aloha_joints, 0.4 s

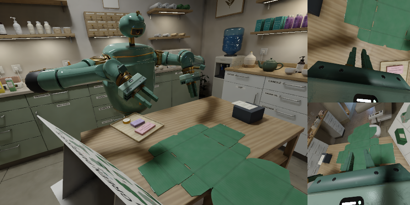R joints 92 76 -77 132 63 -61 -87, 552 -264 243, 82 24 -51, 7 -94 -32, 30. L joints 92 28 -75 110 106 -118 -74, 525 78 166, 34 -6 -94, -18 -98 0, 16. Torso joints 250. Camera 922 -598 444, -68 63 -38, 70 72 -5
[1.608, 0.489, -1.301, 1.922, 1.851, -2.055, -1.286, 0.15, 1.610, 1.319, -1.341, 2.306, 1.100, -1.065, -1.522, 0.27, 0.250]

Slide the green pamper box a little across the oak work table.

[1.781, 0.522, -1.425, 1.985, 1.880, -1.943, -1.260, 0.15, 1.402, 1.336, -1.035, 2.368, 1.153, -1.150, -1.536, 0.27, 0.208]
